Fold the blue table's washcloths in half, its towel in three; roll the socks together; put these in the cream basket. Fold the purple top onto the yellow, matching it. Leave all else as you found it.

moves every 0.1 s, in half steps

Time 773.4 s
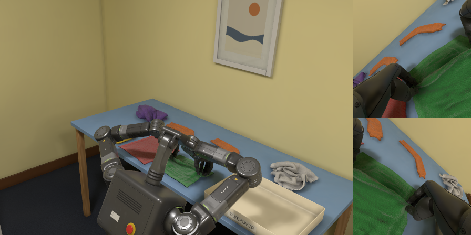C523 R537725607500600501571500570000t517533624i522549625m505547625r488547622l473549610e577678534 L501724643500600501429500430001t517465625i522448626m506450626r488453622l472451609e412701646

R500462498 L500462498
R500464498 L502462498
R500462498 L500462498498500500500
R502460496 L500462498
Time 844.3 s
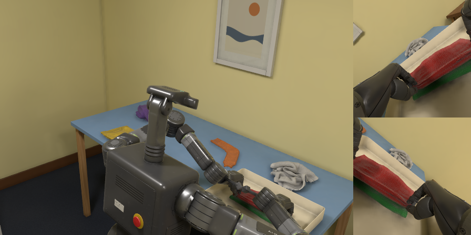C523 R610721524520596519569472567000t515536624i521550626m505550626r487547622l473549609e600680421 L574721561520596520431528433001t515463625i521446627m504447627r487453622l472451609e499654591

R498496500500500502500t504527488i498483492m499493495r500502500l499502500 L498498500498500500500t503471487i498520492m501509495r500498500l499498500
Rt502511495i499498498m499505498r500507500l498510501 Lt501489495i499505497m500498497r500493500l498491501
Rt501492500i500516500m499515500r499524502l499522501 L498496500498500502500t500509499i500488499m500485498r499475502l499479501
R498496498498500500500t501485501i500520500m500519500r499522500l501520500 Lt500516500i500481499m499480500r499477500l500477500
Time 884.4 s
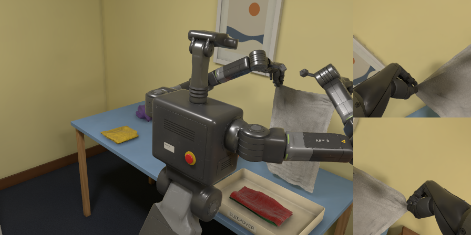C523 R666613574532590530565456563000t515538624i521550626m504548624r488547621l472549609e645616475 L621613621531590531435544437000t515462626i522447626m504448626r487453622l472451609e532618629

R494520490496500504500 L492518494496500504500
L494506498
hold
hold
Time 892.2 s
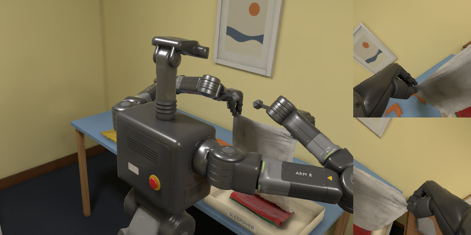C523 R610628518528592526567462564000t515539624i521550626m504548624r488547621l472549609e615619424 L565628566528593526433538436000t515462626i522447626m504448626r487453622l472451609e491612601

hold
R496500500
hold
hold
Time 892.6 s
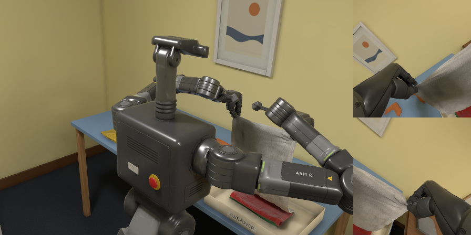C523 R610629518528592526567462564000t515539624i521550626m504548624r488547621l472549609e615619423 L564629565527593526433538436000t515462626i522447626m504448626r487453622l472451609e491611601

hold
hold
hold
hold
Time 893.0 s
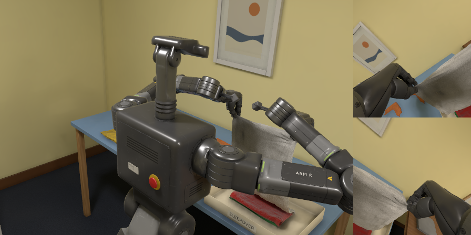C523 R610629518528592526567462564000t515539624i521550626m504548624r488547621l472549609e615619423 L564629565527593526433538436000t515462626i522447626m504448626r487453622l472451609e491611601

hold
hold
hold
hold
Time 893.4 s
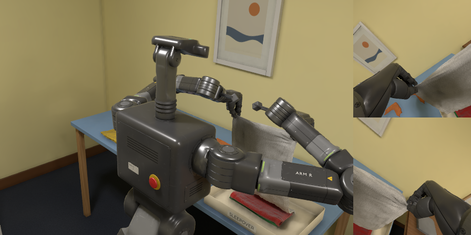C523 R610629518528592526567462564000t515539624i521550626m504548624r488547621l472549609e615619423 L564629565527593526433538436000t515462626i522447626m504448626r487453622l472451609e491611601

hold
hold
hold
hold
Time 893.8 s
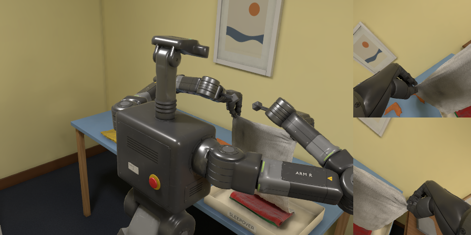C523 R610629518528592526567462564000t515539624i521550626m504548624r488547621l472549609e615619423 L564629565527593526433538436000t515462626i522447626m504448626r487453622l472451609e491611601

hold
R494508498498500502500 L494508498498500502500e494490502
R492520494496500504500 L490520494e490480502
R490528492496500504500 L488528494496500504500e486478504
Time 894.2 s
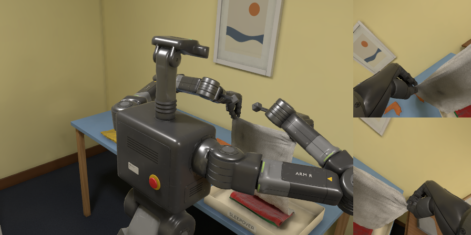C523 R609631517526593525567464564000t515539624i521550626m504548624r488547621l472549609e615620423 L564631565527593525433537435000t515462626i522447626m504448626r487453622l472451609e490609601

R490526494496500504500 L490528494496500504500e488476502
R490526494 L490528496496500504500e490484502
R492528496496500504500 L492528496496500504500e496494500
R494528496496500504500 L494528498496500504500e498500500
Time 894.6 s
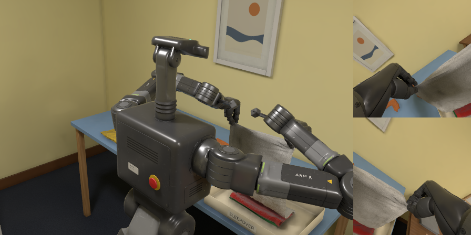C523 R608637516524594523568467565000t515539624i521550626m504548624r488547621l472549609e614621421 L562637563524594523432533435000t515462626i522447626m504448626r487453622l472451609e488606601

R496528498496500504500 L494528498496500504500e496498502
R496528500496500504500 L496528500496500504500e498504502
R496528502 L496528500e498510504
R498530500498500504500 L498530502498500504500
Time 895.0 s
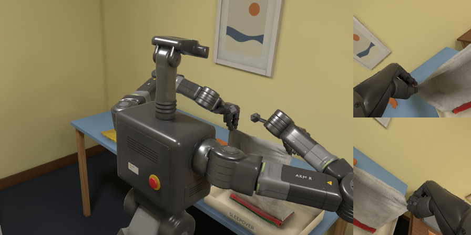C523 R607643516521596521569470566000t515539624i521550626m504548624r488547621l472549609e614623420 L562643563522595521431530434000t515463626i522447626m504448626r487453622l472451609e488607601

R498530500496500504500 L498530502496500504500
R498528500 L498530500
R498528502496500502500 L496528500496500502500
R498526502 L498528502
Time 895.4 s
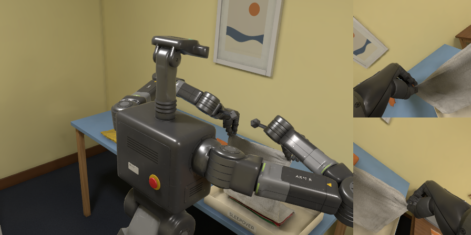C523 R607649516519596518570473567000t515539624i521550626m504548624r488547621l472549609e614625420 L562649563519596518431527433000t515463626i522447626m504448626r487453622l472451609e488611602

R500524504498500502500 L500524504498500502500
R506522508 L506522508
R510522512 L510520514
R514522516 L514522518
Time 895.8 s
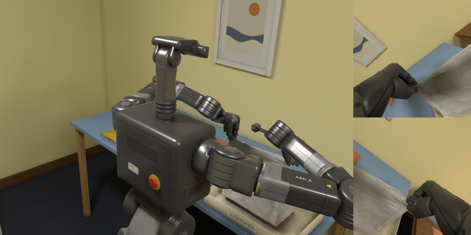C523 R609655517518597518570475567000t515539624i521550626m504548624r488547621l472549609e613627420 L563654565518597518430526433000t515463626i522447626m504448626r487453622l472451609e488614602

R516520518 L516522518
R516520518 L516520518
R514520516 L514520518e496504502
R514518516 L512520516e496506502
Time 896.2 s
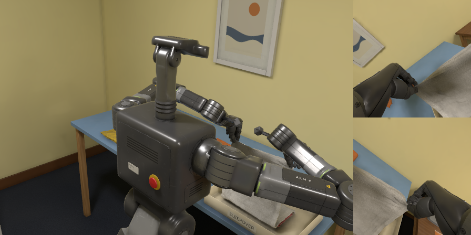C523 R612659521518597518570475567000t515539624i521550626m504548624r488547621l472549609e614629422 L567659568518597518430525433000t515463626i522447626m504448626r487453622l472451609e488617603

R514520514 L512518516
R512520516 L512520514
R512520514 L512520516e500526500
R514518516 L514520516
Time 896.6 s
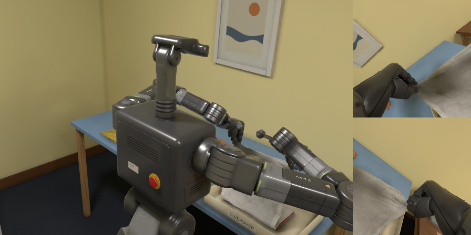C523 R615663524518597518570475567000t515539624i521550626m504548624r488547621l472549609e614631423 L570663571518597518430525433000t515463626i522447626m504448626r487453622l472451609e488620603

R514518514 L514518516
R514516516 L514516516
R512516514 L512518514
R508510510 L506512510
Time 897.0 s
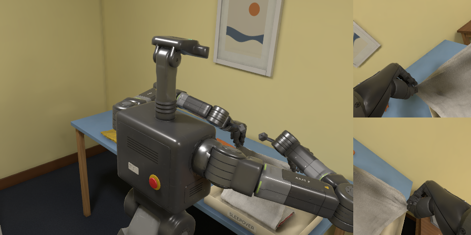C523 R619668527518597518570475567000t515539624i521550626m504548624r488547621l472549609e614633425 L573668574518597518430525433000t515463626i522447626m504448626r487453622l472451609e488623602

L500502504
hold
hold
hold
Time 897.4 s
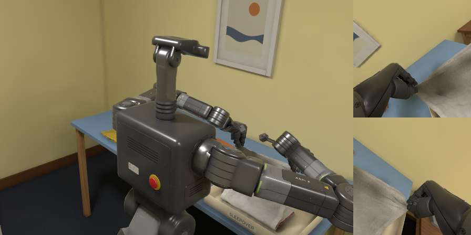C523 R619668527518597518570475567000t515539624i521550626m504548624r488547621l472549609e614634426 L574668575518597518430526433000t515463626i522447626m504448626r487453622l472451609e488623602

hold
hold
hold
hold
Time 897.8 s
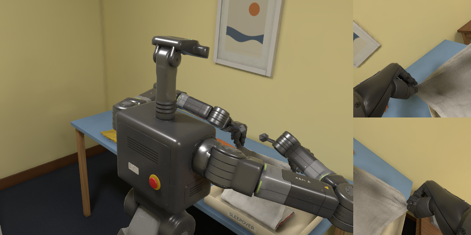C523 R619668527518597518570475567000t515539624i521550626m504548624r488547621l472549609e614634426 L574668575518597518430526433000t515463626i522447626m504448626r487453622l472451609e488623602

hold
hold
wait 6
R496496500 L498496500
Re502502500 Le500502500
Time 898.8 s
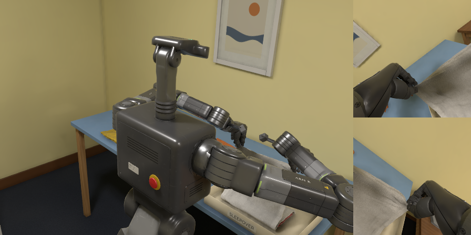C523 R619668527518597518570475567000t515539624i521550626m504548624r488547621l472549609e614634426 L574668575518597518430526433000t515463626i522447626m504448626r487453622l472451609e488623602

Re502508500 Le502506502
R498496498e504514502 Le502510502
Re504516502 Le502510504
Re506518504 L496494500e502514504
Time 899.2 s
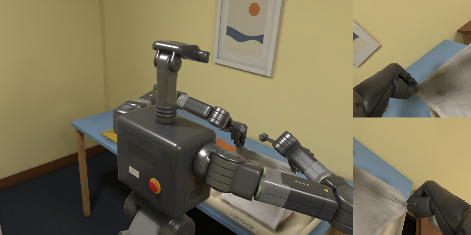C523 R619668527518597518570475567000t515539624i521550626m504548624r488547621l472549609e615636426 L574668575518597518430526433000t515463626i522447626m504448626r487453622l472451609e488625603

Re506522506 L496494500e502516504
Re506526506 Le502520504
Re506526508 Le504518504
R496496500e508526508 L496496500e504520504
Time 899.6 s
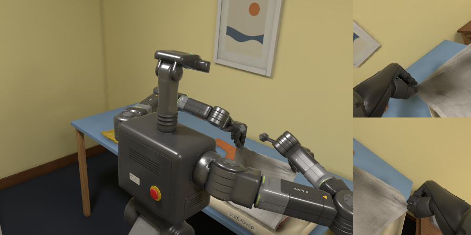C523 R619668527518597518570475567000t515539624i521550626m504548624r488547621l472549609e616641427 L574668575519597518430526433000t515463626i522447626m504448626r487453622l472451609e489629604

R496496500e508528510 Le506522504
Re508526510 Le506520504
Re508524510 Le506518504
Re508524510 Le506518504
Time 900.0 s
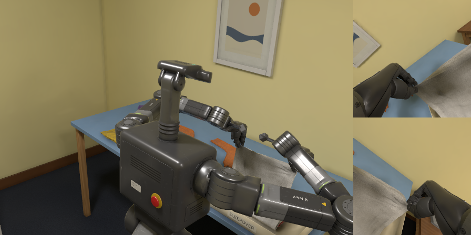C523 R619668527518597518570475567000t515539624i521550626m504548624r488547621l472549609e618646429 L574668575518597518430525433000t515463626i522447626m504448626r487453622l472451609e490633604

Re508524510 Le508518504
Re510524510 Le508520504
Re510526512 Le508522506
Re510526514 Le510522506
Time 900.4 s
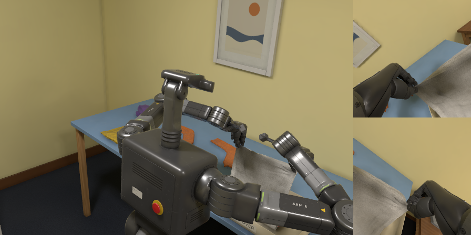C523 R619668527518597518570475567000t515539624i521550626m504548624r488547621l472549609e620651431 L574668575518597518430525433000t515463626i522447626m504448626r487453622l472451609e491637605

Re512528514 L498498500e510520506
R498498500e512530516 Le512522506
R498498500e512528516 Le510522506
Re510520514 Le508516504
